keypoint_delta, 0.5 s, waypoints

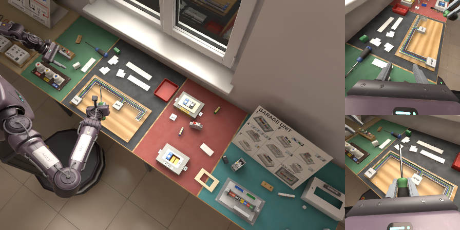R -384 1340 613, -7 71 70, 100 0 10, 26. L -619 1339 885, 68 71 -18, -24 0 -97, 58. Base. Camera 1508, 0 92 38, 100 -1 0

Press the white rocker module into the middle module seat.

R501500499526500504474501498 L501500500499500500500500500 B496514500
